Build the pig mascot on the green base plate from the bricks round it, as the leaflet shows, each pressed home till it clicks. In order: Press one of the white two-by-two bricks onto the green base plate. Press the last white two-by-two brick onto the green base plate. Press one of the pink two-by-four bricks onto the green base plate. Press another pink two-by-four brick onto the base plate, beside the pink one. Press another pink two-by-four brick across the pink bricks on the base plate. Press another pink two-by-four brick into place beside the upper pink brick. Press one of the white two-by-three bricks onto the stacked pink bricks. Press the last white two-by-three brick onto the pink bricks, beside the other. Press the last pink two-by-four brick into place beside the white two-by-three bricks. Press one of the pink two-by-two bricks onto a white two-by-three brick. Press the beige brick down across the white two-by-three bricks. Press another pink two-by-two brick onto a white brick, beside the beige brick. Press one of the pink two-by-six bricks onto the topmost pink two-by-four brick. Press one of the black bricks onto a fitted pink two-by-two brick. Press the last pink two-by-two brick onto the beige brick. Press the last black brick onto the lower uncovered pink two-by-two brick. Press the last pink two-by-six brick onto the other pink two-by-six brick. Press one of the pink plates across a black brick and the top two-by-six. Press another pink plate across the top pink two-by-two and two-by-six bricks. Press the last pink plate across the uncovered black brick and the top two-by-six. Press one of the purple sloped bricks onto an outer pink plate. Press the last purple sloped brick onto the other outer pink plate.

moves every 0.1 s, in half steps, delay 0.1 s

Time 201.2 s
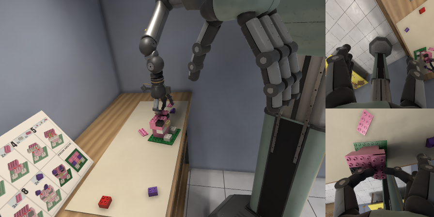C527 R483605450500600500538500593017t500480629i523588640m500515630r477587640e501486506 L521523319500600500437500578126t500576645i523426647m500426647r477426647e585431284

hold
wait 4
R504500500
R502502500
R502504500
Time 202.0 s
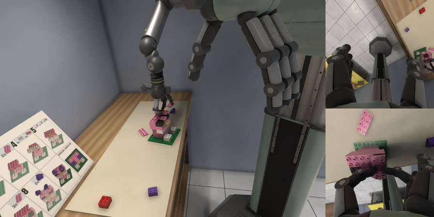C527 R483605450500600500538500593017t500480629i523588640m500515630r477587640e501486506 L521523319500600500437500578126t500576645i523426647m500426647r477426647e585431284

hold
R504504500
R504506500
R502508500
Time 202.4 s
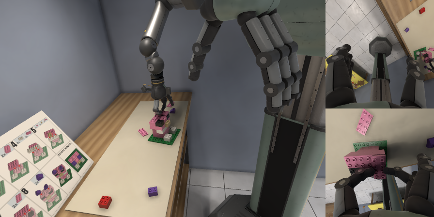C527 R483606450500600500538500593017t500480629i523588640m500515630r477587640e501486505 L521523319500600500437500578126t500576645i523426647m500426647r477426647e585431284

R502510500m500497499
R502512500i500499501m500496499r500499501
R502516502t500502500i500496502m500495499r500497502
R502520502i500494503m500494499r500494503
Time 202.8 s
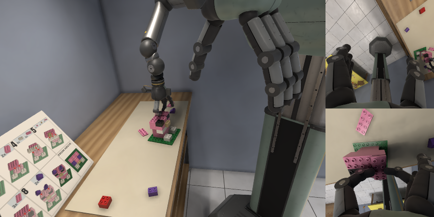C527 R483607450500600499538501593018t500481627i523588640m500516629r477588640e500487505 L521523319500600500437500578126t500576645i523426647m500426647r477426647e585431284

R502522502t500503500i500494503m500492498
Rt500504500i500495503r500495503
Ri500496502r500496502
Ri500497502r500496502
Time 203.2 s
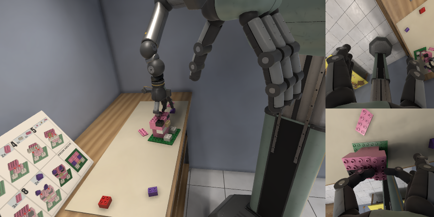C527 R483608450500600499538501592018t500481626i523582643m500517628r477582643e499487504 L521523319500600500437500578126t500576645i523426647m500426647r477426647e585431284

hold
Rt500503500m500493499
R502510502t500501500i500500499m500497500r500501500
R502504502t500499500i500501499m500500501
R502498502m500501500
